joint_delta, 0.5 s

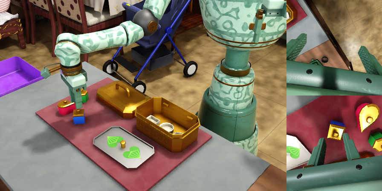R joints 19 25 56 63 143 112 -37, 279 -646 99, 2 0 -100, -86 -51 -1, 36. L joints 90 10 -91 105 123 -109 130, 348 -22 356, 0 0 -100, 0 100 0, 110. Torso joints 478. Base. Camera 1198 -446 750, -82 3 -57, 4 100 -1

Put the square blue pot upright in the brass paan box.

R518495524425507409530488 B500500500
